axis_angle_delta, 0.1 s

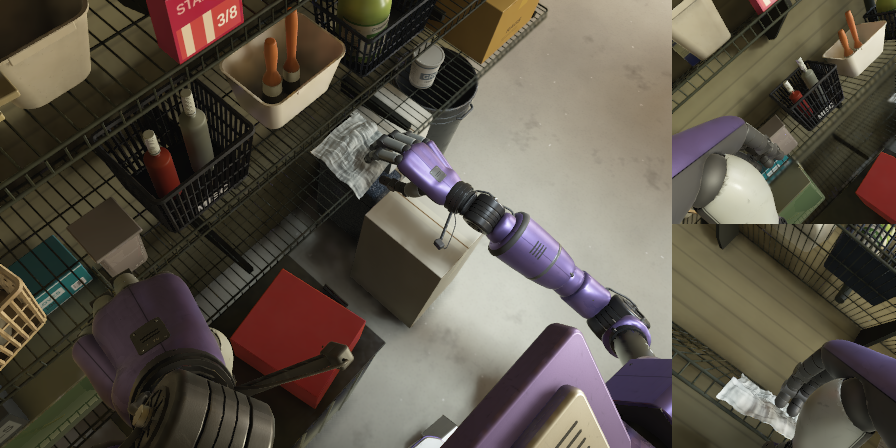R 989 -442 626, 71 14 -69, 67 14 73, 57, tips 26 40 218, 36 123 219, 7 123 219, -22 124 213, -48 128 191. L 642 279 1238, 0 0 -100, -100 0 0, 168, tips 26 19 216, 37 -182 218, 7 -183 219, -22 -184 213, -49 -181 180. Camera 409 283 1994, 33 -33 -88, -60 -79 7

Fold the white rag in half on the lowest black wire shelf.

right position: 0.4 0.4 -0.4; rotation: 0.21 -0.98 0.00 8.8; thumb: 0.0 0.1 0.0; ring: 0.0 0.1 0.0; little: 0.0 0.0 0.0
left position: 0.0 0.0 0.0; rotation: 0.34 -0.90 0.27 0.1
